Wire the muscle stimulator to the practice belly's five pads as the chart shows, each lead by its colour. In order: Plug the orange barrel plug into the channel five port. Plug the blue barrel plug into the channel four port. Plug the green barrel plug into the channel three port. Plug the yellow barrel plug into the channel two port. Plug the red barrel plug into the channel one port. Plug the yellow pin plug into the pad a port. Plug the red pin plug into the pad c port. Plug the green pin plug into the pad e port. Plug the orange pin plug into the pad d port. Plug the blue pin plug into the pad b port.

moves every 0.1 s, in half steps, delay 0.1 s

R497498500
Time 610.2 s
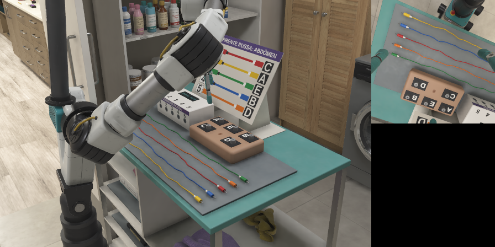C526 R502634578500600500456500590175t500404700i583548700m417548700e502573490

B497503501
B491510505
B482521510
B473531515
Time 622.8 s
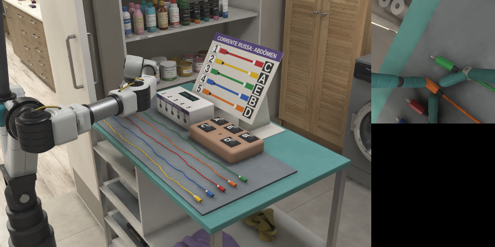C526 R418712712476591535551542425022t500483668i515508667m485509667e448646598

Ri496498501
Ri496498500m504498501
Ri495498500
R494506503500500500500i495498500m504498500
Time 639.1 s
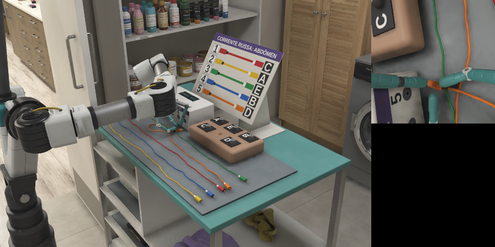C526 R484708646546589493413546514021t500483668i515509667m485509668e471636565

R497524500500498494500
R499518499
R497514500
hold
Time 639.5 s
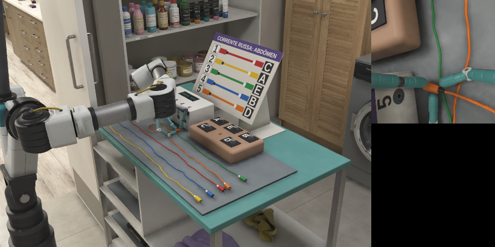C526 R484711646548587493414548513021t500483668i515509667m485509667e471637565

hold
R500504500
Ri500501501m499501501
hold
Ri500502502
Rt500505500i496499501m504499501
hold
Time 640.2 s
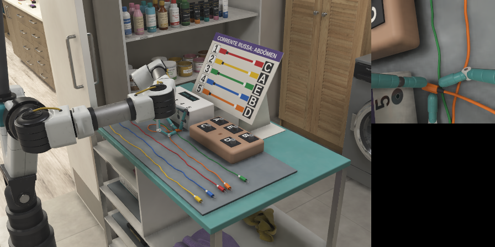C526 R484711646548588493413548513021t500483668i515508667m485508667e471637565

Rt500505500m504498501
Rt500501500i495499501m500501500
Rm500501500
Rt500500499i495498500
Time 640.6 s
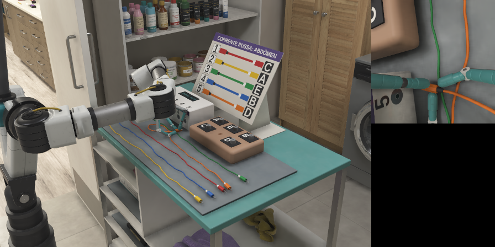C526 R484711646548588493413548513015t500487668i513507667m487506667e471637565

Rt500502499i498500499m503499499
Rt500505497i495498497m506498497
Rt500507496i492497496m508496496
Rm508496496
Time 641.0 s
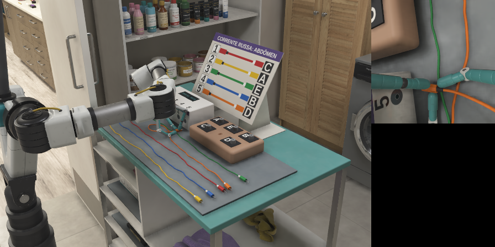C526 R484712646548588493413548513013t500488667i513506666m488507667e471637565

hold
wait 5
R497502500
R496500499
R492498497
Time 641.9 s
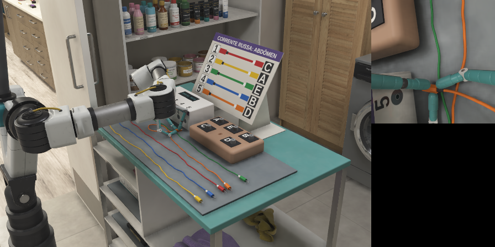C526 R484712646548588494413548513012t500488666i511505666m488507667e471637565

R486494494
R480490489499496499500
R475488486499490499500e504488487
R472490483500480500500e508486475
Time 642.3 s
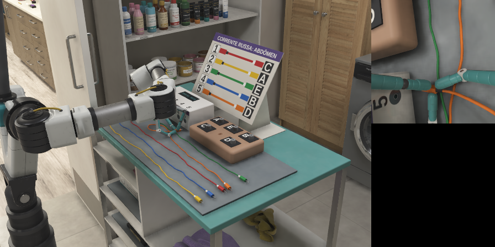C526 R482711645548587494413549512010t500491665i510504666m487507668e472637564

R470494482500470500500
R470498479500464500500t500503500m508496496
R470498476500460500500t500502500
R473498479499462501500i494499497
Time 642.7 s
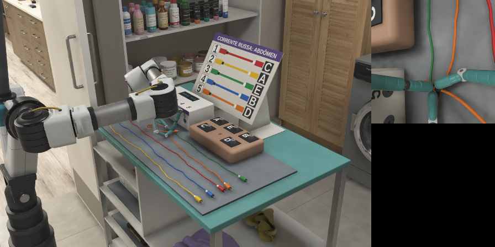C526 R478710642549587502413549498007t500494664i510504666m489506667e474634557

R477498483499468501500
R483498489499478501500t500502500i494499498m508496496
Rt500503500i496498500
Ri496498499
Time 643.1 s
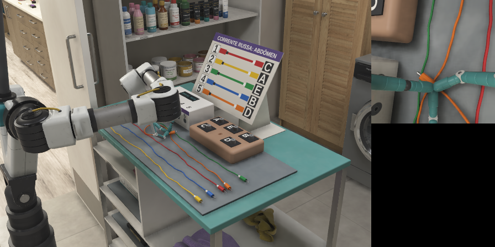C526 R475710640548587509414548483000t500495664i506503664m495503665e476634553

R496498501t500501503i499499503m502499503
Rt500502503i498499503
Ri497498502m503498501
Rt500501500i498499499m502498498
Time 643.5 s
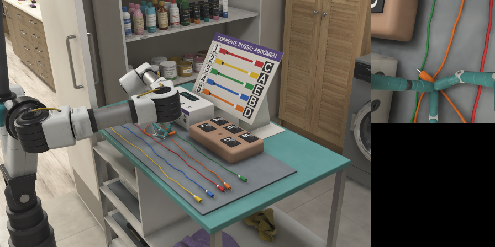C526 R474710640547588510414548482000t500495667i506503668m495504668e476634552

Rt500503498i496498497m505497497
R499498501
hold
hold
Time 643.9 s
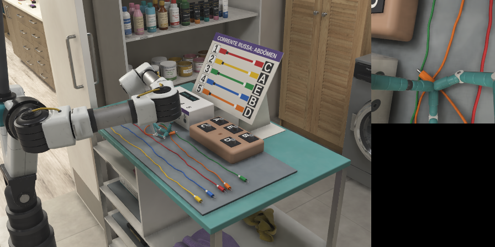C526 R474710640547588510414548482000t500496667i506503668m495503668e476634552

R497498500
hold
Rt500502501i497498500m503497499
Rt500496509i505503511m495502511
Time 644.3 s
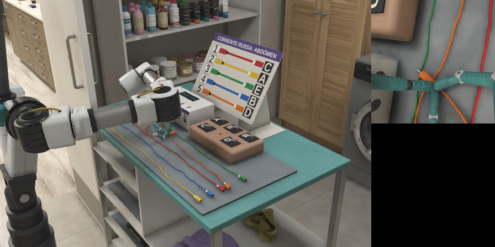C526 R474710640547588510414548482000t500496667i506503668m495503668e476634552

Rt500473526i519511523m481511523
Rt500463529i525514525m474515525
Rt500466522i528516521m471517520
Rt500476509i531518516m469518515
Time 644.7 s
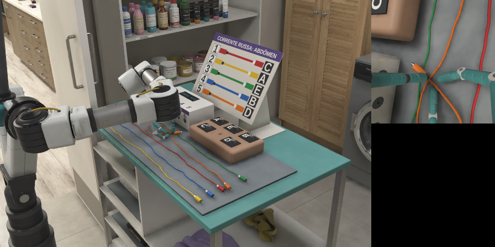C526 R474708640547587511415549482026t500473692i514508685m487507686e476633552

Rt500494502i535520514m465521513
Rt500501499i541523511m461524510
Rt500505499i543523509m460525508
Ri546524506m459526505
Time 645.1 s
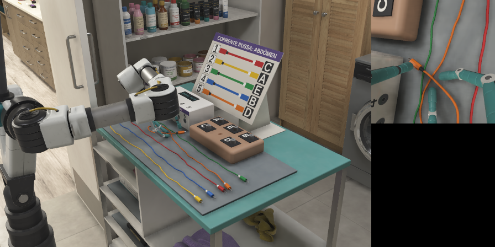C526 R473705640547587511414549482044t500453700i515510694m481509695e476632552

Ri548526505m458528504
Ri549527504m456529503
Ri548529502m455530502
R503534497i549530501m454531501
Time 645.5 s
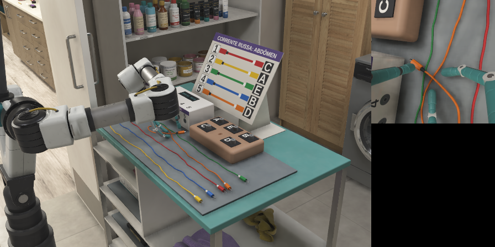C526 R473705640547587511414549482050t500456700i522511696m477511696e476632552

R503530497i548531501m455532501
R501526499i544532500m455533500
R499520499i541532500
R497514497i538531499m462531499
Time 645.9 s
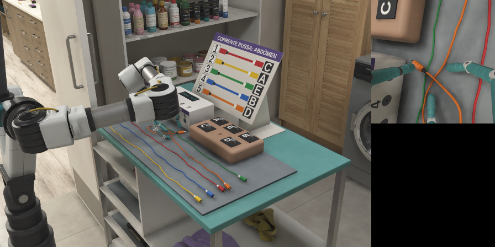C526 R474704640547587511414549483067t500456700i535515697m466516697e476632552

R494510497i533530499
R494504497i528528499m472527498
R493498499i521525499m479524499
R493492499i514522499m487519499
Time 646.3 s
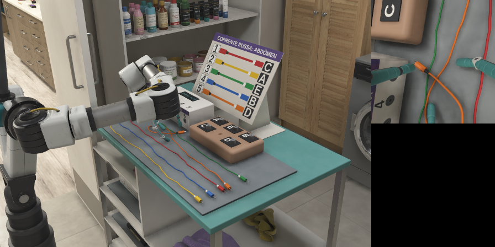C526 R475702640547588511414548482095t500456700i552525698m446528698e476631552

R492484497i507517499m495514500
R492478497i500510500m502508500
R493470499i493502501m509500501
R494466500i484487502m517487502
